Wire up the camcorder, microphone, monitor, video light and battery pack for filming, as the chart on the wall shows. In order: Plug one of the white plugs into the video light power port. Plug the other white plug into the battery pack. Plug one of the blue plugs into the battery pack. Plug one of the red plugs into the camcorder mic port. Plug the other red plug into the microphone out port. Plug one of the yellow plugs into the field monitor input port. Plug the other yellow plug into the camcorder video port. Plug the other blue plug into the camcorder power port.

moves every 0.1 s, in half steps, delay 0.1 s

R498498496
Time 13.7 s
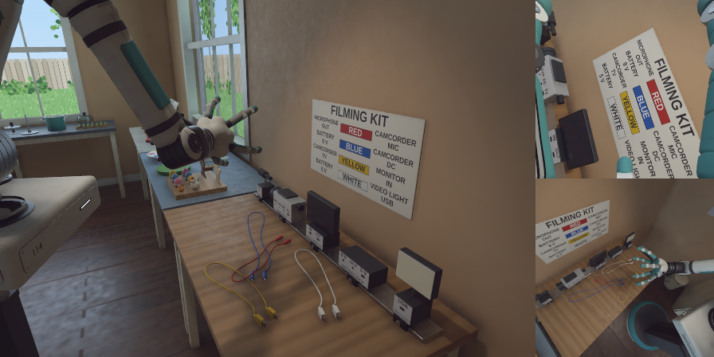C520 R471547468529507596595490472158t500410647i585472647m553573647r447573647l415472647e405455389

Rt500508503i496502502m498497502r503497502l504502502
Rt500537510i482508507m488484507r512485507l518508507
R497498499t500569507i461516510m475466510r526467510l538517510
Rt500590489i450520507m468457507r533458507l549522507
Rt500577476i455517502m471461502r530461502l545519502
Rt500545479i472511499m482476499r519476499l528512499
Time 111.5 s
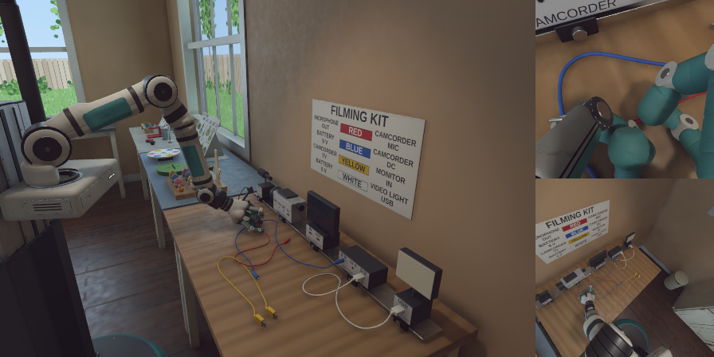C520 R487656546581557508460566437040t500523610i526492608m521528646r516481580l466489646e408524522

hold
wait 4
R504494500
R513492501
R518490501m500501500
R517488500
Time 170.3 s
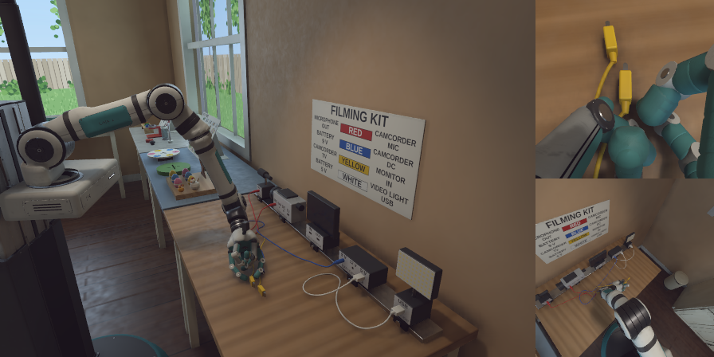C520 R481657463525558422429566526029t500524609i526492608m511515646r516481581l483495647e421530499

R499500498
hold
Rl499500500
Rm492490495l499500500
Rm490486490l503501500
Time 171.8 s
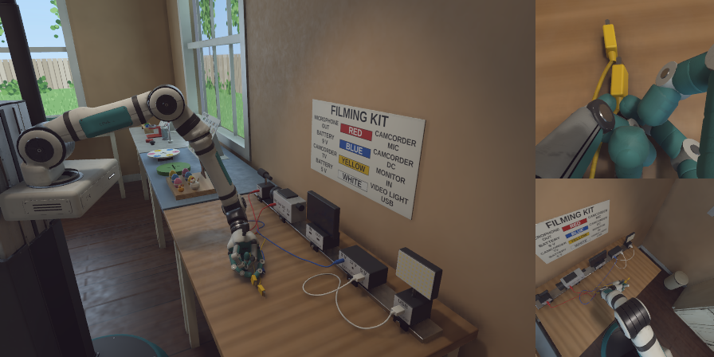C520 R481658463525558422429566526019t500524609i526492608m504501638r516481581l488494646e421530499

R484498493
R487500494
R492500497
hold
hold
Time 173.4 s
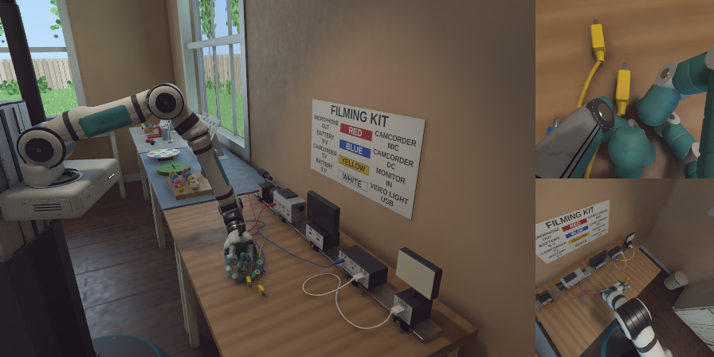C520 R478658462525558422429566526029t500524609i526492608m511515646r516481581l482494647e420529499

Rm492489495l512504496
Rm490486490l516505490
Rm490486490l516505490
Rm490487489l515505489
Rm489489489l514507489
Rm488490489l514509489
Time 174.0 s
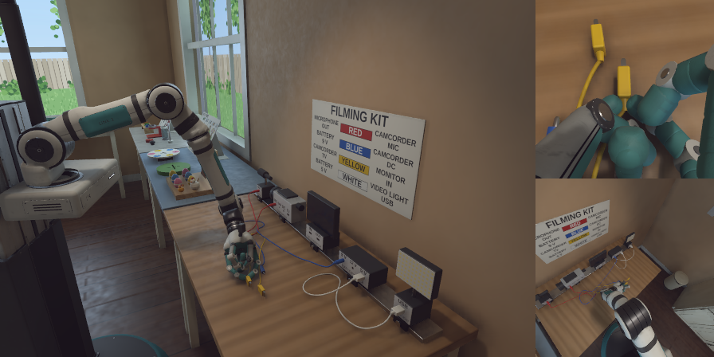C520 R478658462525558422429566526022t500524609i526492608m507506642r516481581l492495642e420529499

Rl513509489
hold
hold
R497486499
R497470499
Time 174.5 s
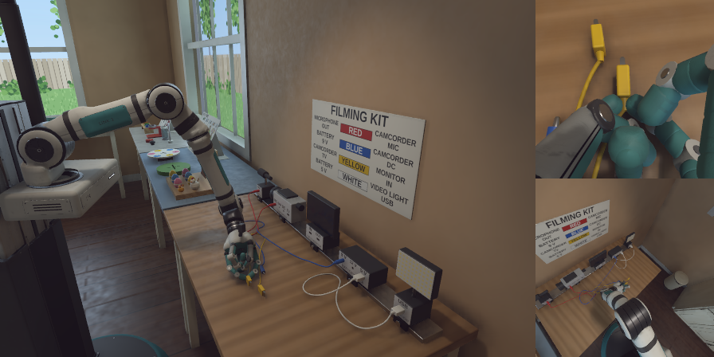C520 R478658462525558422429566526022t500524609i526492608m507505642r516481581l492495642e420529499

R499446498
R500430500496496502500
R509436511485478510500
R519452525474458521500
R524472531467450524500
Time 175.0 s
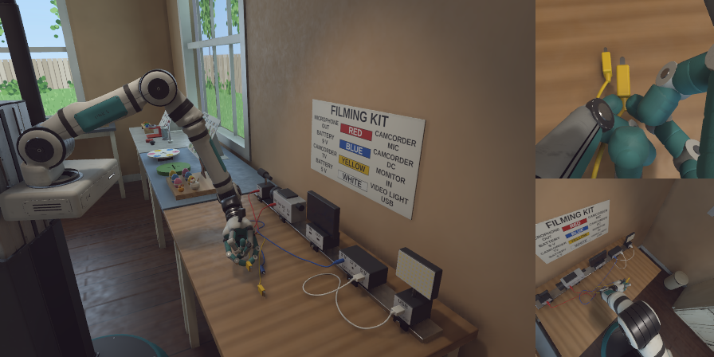C520 R479644463529555422426565517022t500524609i526492608m507505642r516481581l492495642e416519499

R524488531462448524500
R524498531460446525500
R524498533460448525500
R525498535460448523500
R527500534458448519500
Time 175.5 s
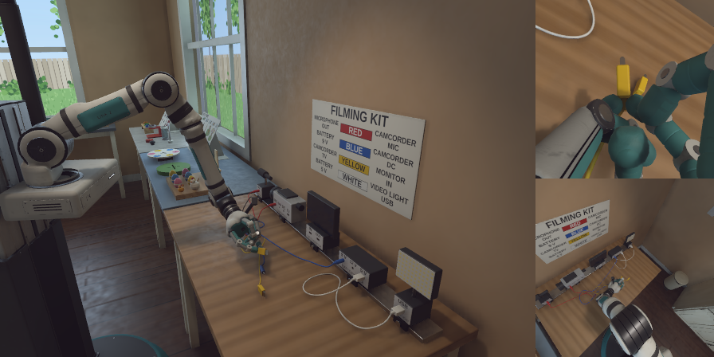C520 R487640473556538426418540459022t500524609i526492608m507505642r516481581l492495642e416522505

R527502534456450518500
R528504536455450516500
R530502537454450514500
R531502539453450513500
R534504540452450509500
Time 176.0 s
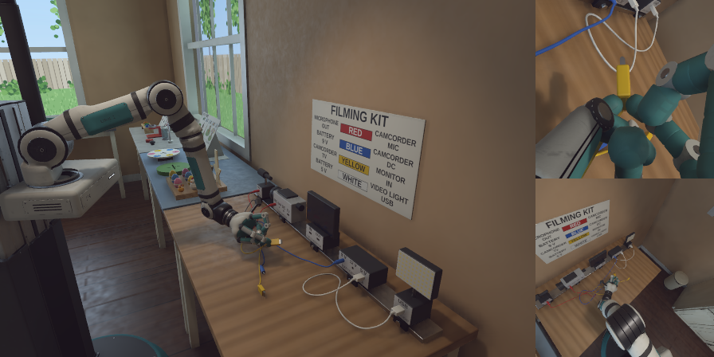C520 R496640484581523447445499416022t500524609i526492608m507505642r516481581l492495642e418528507

R536504541450452503500
R542506545450454499500
R548508550451456496500
R552516548464474495500
R550522544479492496500
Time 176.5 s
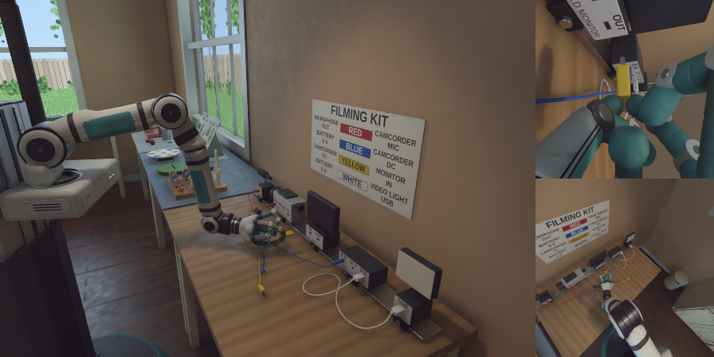C520 R508642498597508479485454412022t500524609i526492608m507505642r516481581l492495642e422538503

R538520534490502497500
R525512518497506499500
R511504506
R502500499
hold
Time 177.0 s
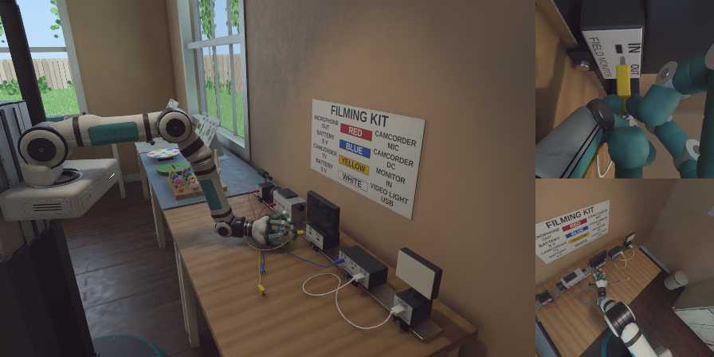C520 R518647506598504479485445418022t500524609i526492608m507505642r516481581l492495642e422549507

hold
R507500497
R514502497502502499500
R514502498
R512500502
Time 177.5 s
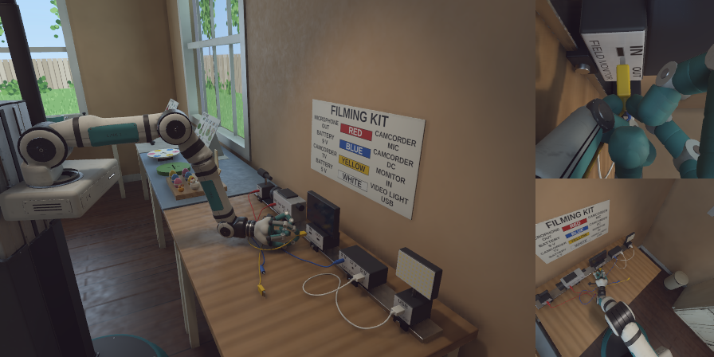C520 R520647506598504478484446417022t500524609i526492608m507505642r516481581l492495642e422550507

R506500500
hold
hold
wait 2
R502496499
R505496502
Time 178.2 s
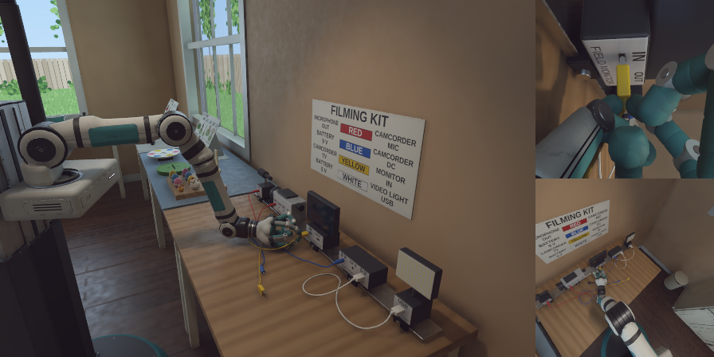C520 R521648506598504478484446417022t500524609i526492608m507505642r516481581l492495642e422551507

R506498504
R507498506
R509498505
R509496507
R512496508
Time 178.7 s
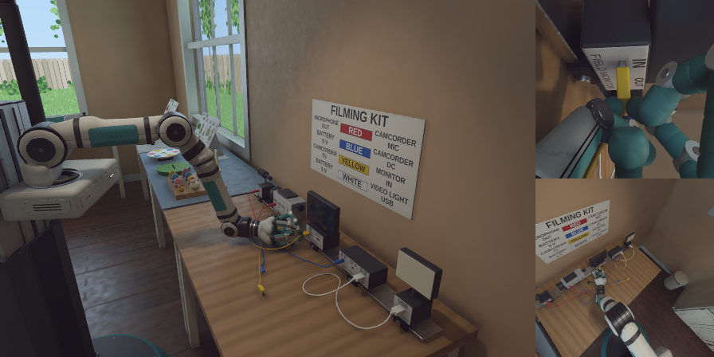C520 R523648507597504478484446417022t500524609i526492608m505507642r516481581l491497642e422552507

R513496510
R513496512
R515496511
R515494511m492485488l517503488
R512494508m491486489l516504489
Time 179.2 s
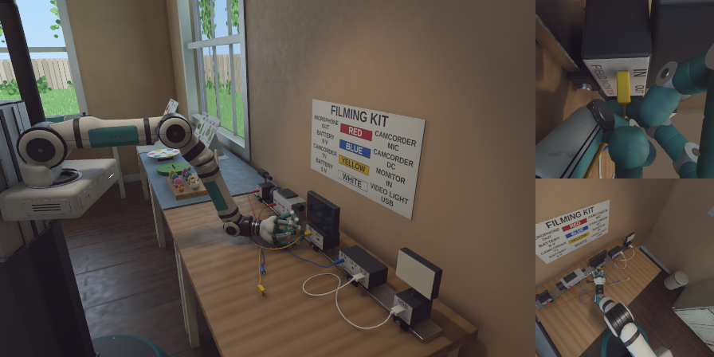C520 R524648509597504477483446417023t500524609i526492608m503510642r516481581l489500642e422553508

hold
Rm492485489
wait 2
Rm505506500l492497500
Rm506506500
Rl493496500
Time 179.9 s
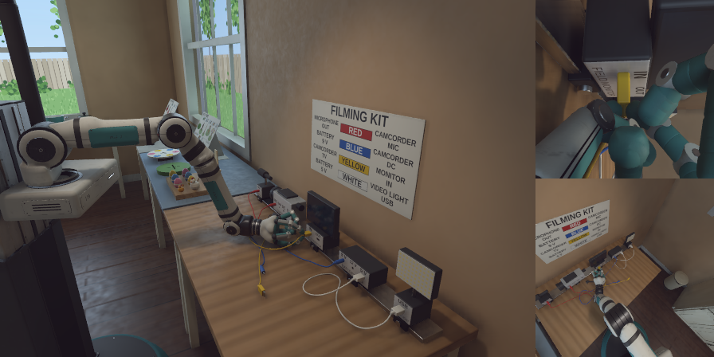C520 R525648509597504477483446417024t500524609i526492608m503511641r516481581l487500642e422553508

Rm506506499l494494499
R499500498m503505500l494492499
Rm501502500l494491499
Rl493490500
Rl493491502
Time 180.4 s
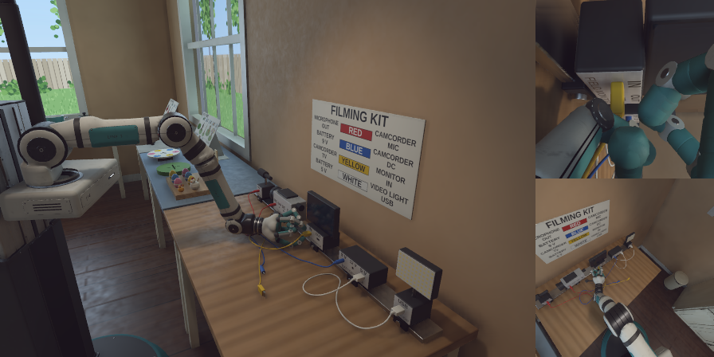C520 R526646510597505478484446417031t500524610i526492608m510519641r516481581l480496640e422552508

Rl493493504
Rm499500500l494495505
Rl497498504
Rl498500503
R493506499l500502501
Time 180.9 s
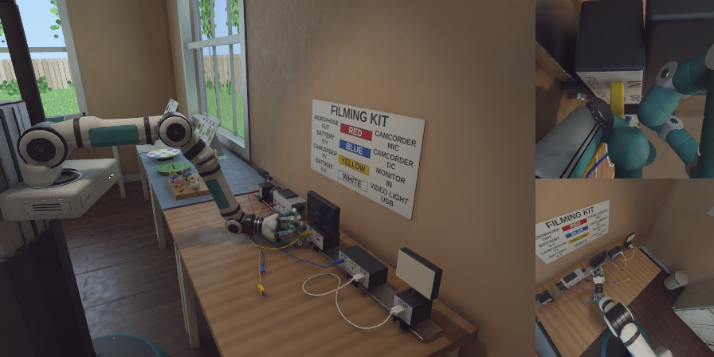C520 R526646510598505478485446418030t500524609i526492608m509518641r516481580l478495643e422552508

R486500503l500502499
R475492508l501502497
R463476511l500500497
R456458509501502497500m500499501l501499498
R447442498506506500500m500497502l502498503
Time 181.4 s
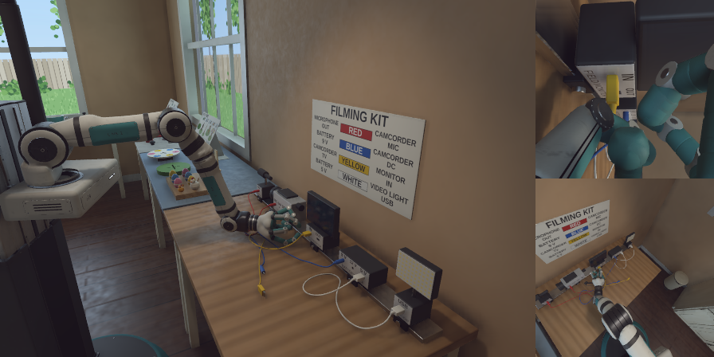C520 R520643513598504478484446417030t500524609i526492608m509518641r516481580l479498641e421549510

R442436485516510502500m500495502l506498502
R444456462533520502500m500496502
R451484444548532502500m501498502l502499502
R459502437555538502500m501500503l499499503
R462508438556540499500
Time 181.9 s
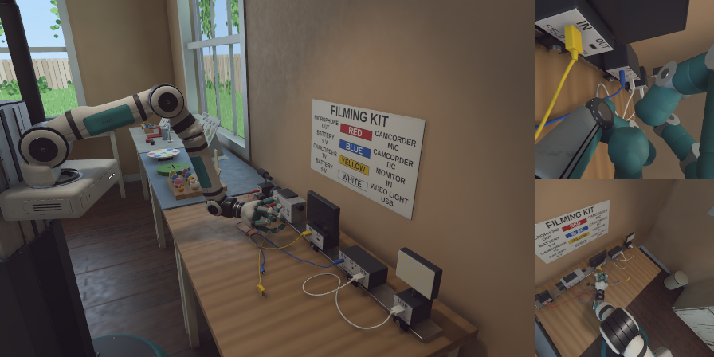C520 R506634504592514464469471410028t500524609i526492608m510514645r516481580l484495644e416530512

R462510438556542494500
R464508439553544492500
R465510441551544488500
R468508442550546486500
R467508444548546485500
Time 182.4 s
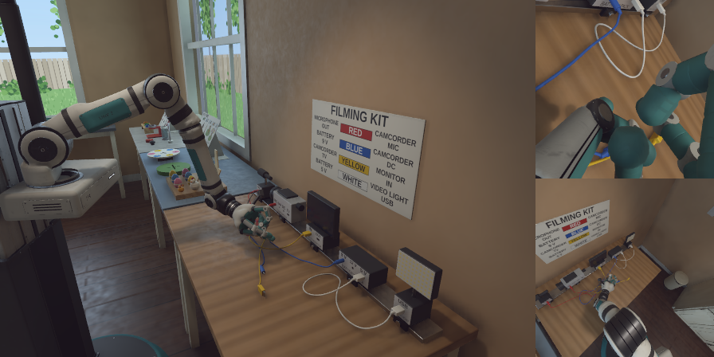C520 R496637487575532442435519426028t500524609i526492608m510515647r516481581l482495646e415523509

R467508446545546484500
R469510446542548481500
R471508445541550479500
R472508447541550479500
R472512447539550478500
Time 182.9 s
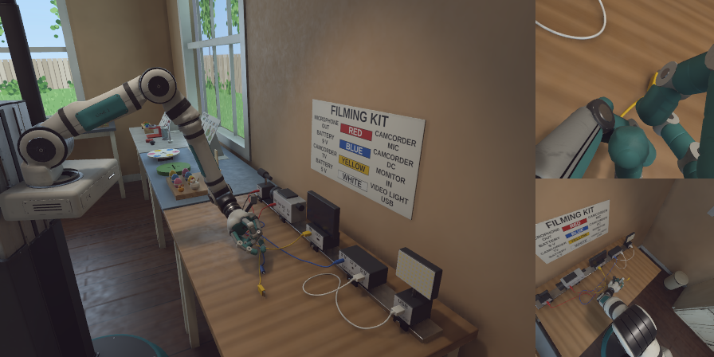C520 R487640472553547430420554476028t500524609i526492608m510515647r516481581l482495646e415518504

R477520449532544478500
R486526454526536483500
R493528466516522491500
R499522481
R501512493
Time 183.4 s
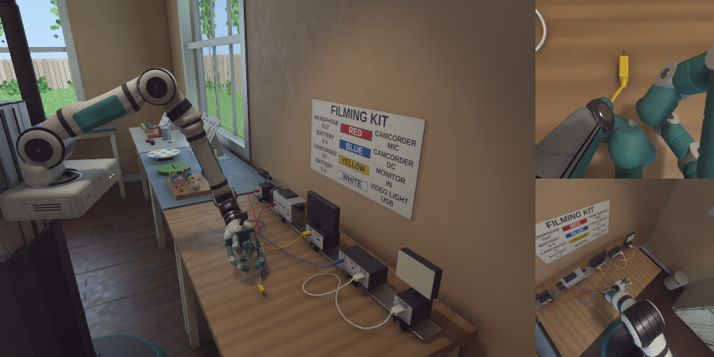C520 R483647461538558428427567515028t500524609i526492608m510515647r516481581l482495646e417518496

hold
hold
hold
R503504490
R508508482
R514516471498502501500
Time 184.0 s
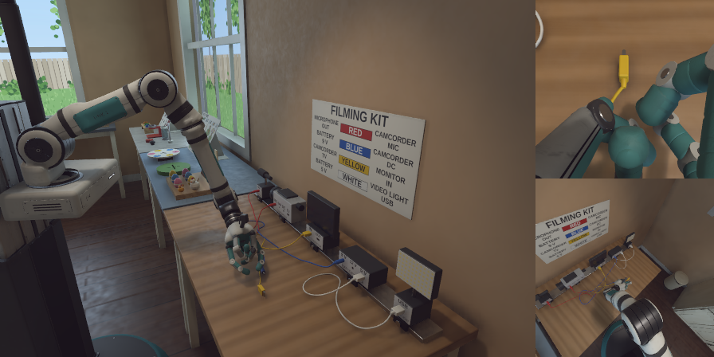C520 R483649460538558428427567515028t500524609i526492608m510515647r516481581l482495646e418520495

R518522465
R516526470
R509524479500500500500
R504520488
R500516494
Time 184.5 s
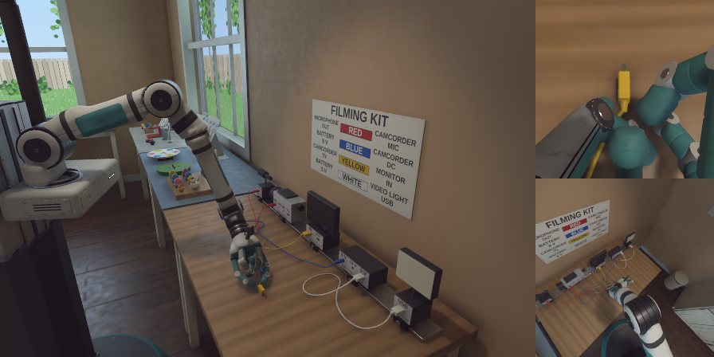C520 R487655453537557427427566515028t500524609i526492608m510515647r516481581l482495646e421527491

R498508496500500500500
R499502498
hold
hold
Rm495493499l508502500
Rm490486490l516505490
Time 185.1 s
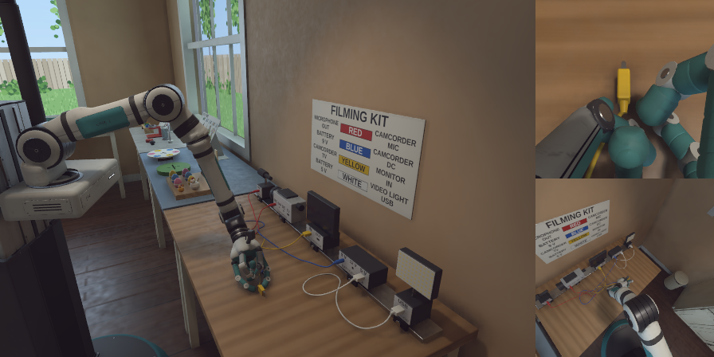C520 R488658452537557426427566515028t500524609i526492608m511515647r516481581l482495646e422529491

Rm490486490l516505490
Rm490487489l516505489
Rm489488489l515507489
Rl514508489
Rm488490489
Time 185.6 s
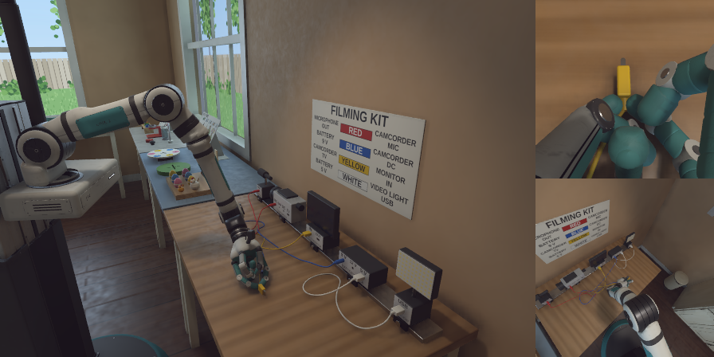C520 R488658452537557427427566515022t500524609i526492608m507505642r516481581l492495642e422529491

Rl513508489
hold
hold
R497486499
R498470501
R494446507
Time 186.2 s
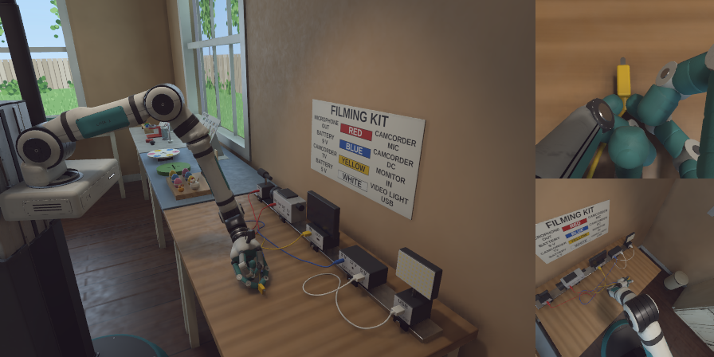C520 R488657452537557426427566515022t500524609i526492608m507505642r516481581l492495642e422528491

R492428516499496503500
R493432542487482512500
R496448564476464521500
R501472577469454525500
R502488579466450527500
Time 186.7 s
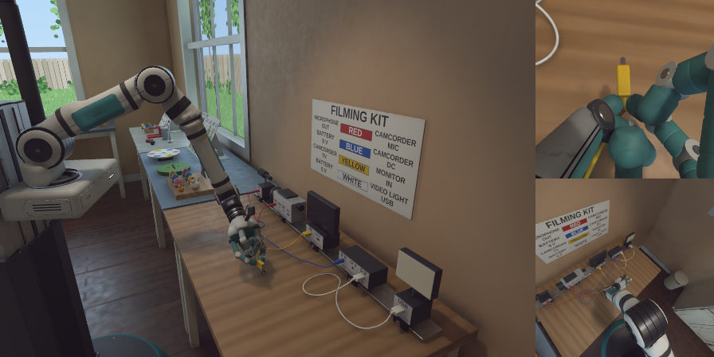C520 R487641461543554427420561498022t500524609i526492608m507505642r516481581l492495642e416516496

R502500579462448528500
R505502580461448527500
R505502582460448523500
R503502583459448521500
R502504584456450520500
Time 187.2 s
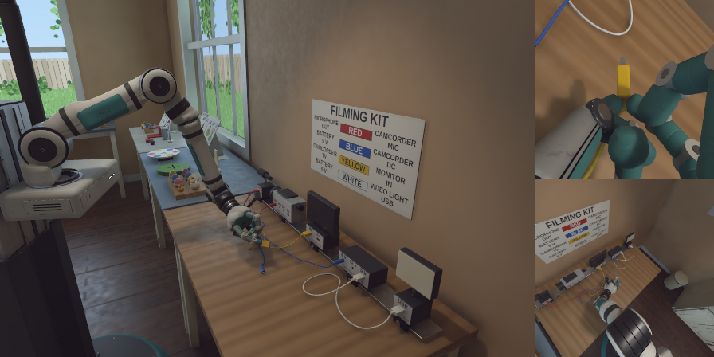C520 R489640484564542436424528442022t500524609i526492608m507505642r516481581l492495642e413519509

R504504585455450516500
R506504588454450514500
R505502591453450511500
R505502591451452507500
R506504595450452505500
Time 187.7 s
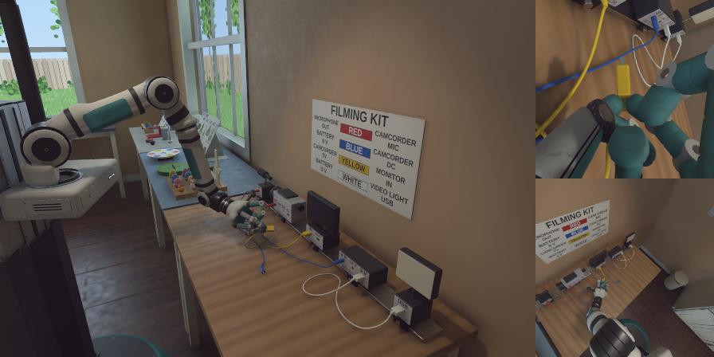C520 R491641510585530456459484410022t500524609i526492608m507505642r516481581l492495642e410525520

R508506598451454501500
R512508599452458494500
R519516585465470488500
R526522565482484483500
R525520541496496484500
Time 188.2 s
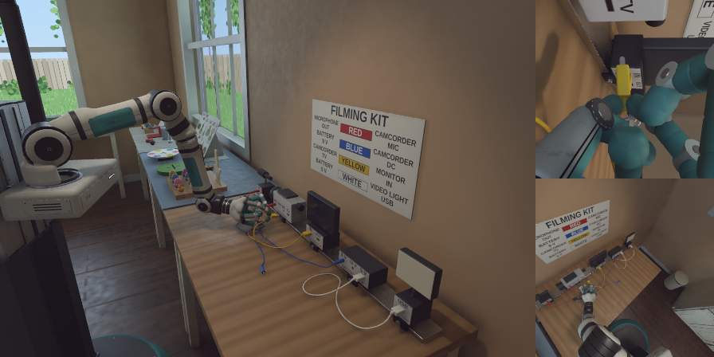C520 R495643537597514481492444417022t500524609i526492608m507505642r516481581l492495642e408538529

R520514522504502488500
R509506507
hold
hold
hold
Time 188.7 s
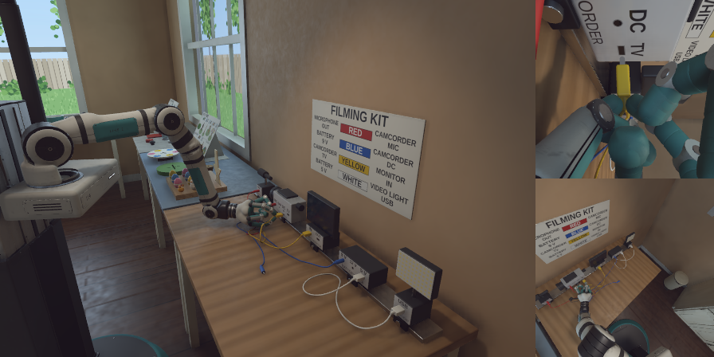C520 R500647543598505482488444418022t500524609i526492608m507505642r516481581l492495642e408548532

R505500496501502497500
R513504495502506495500
R516502498502506495500
R513500501
hold
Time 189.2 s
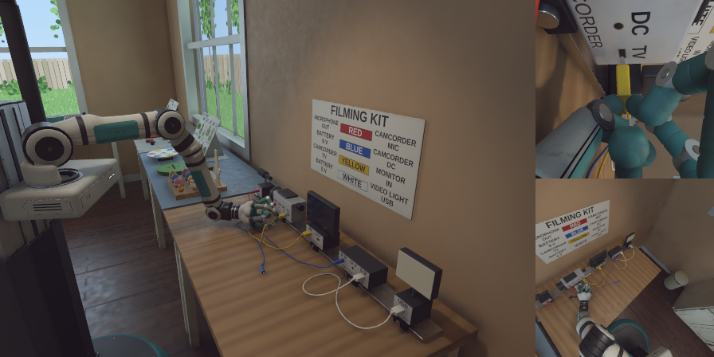C520 R503647543598503479484445418022t500524609i526492608m507505642r516481581l492495642e409552531

hold
R499498498
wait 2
R500498500
R503498501
R505498502
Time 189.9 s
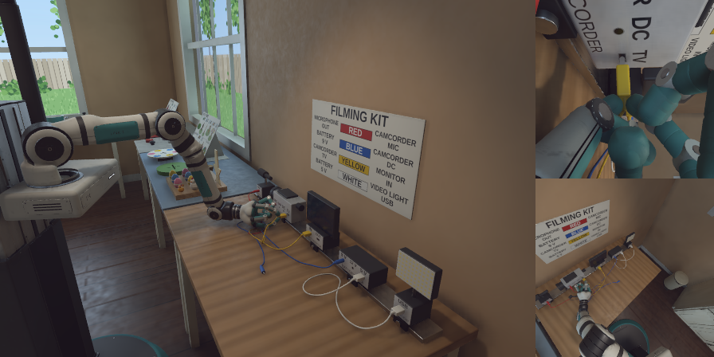C520 R503648544598503479484445418022t500524609i526492608m507505642r516481581l492495642e409552531

R508498503
R509498505
R509496507
R510496509
R513496510
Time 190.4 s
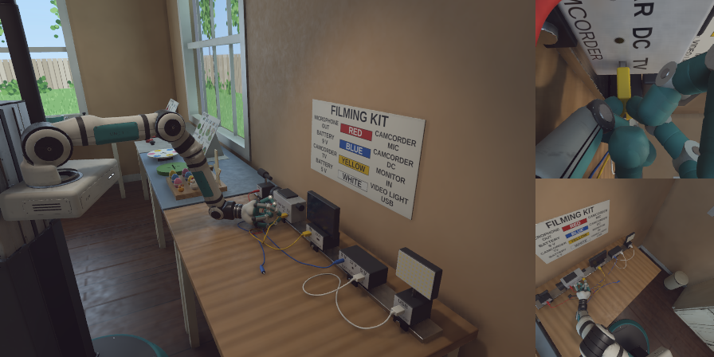C520 R505648545598503478484445418022t500524609i526492608m505507643r516481581l491497642e409554531

R513496510
R515496511
R515496511l516503489
R515494511l516503489
Rl516504489
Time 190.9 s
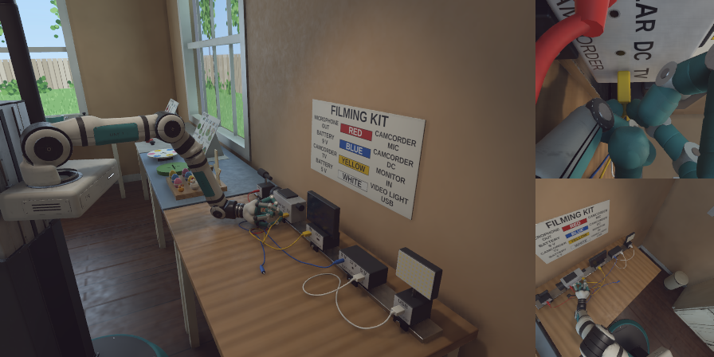C520 R506648546598503478483445418023t500524609i526492608m504510643r516481581l489499642e409555531

hold
hold
Rm505506500l492497500
hold
Rm506506500l493496500
Rm506506500l494493500
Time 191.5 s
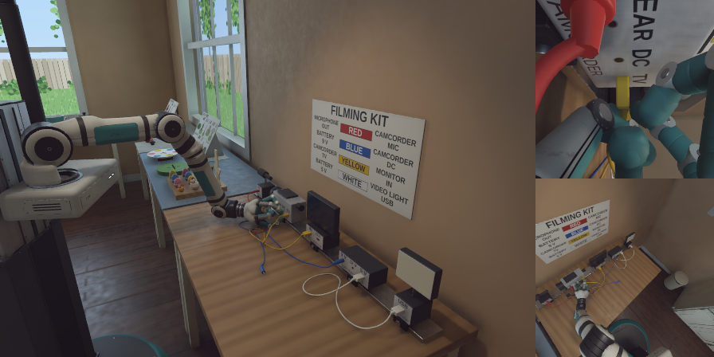C520 R507647547598504479484445418027t500524609i526492608m507514642r516481581l484501641e409555532

Rl495490499
Rm501502500l495488499
Rl495487500
R500506500l493486502
Rl491486504
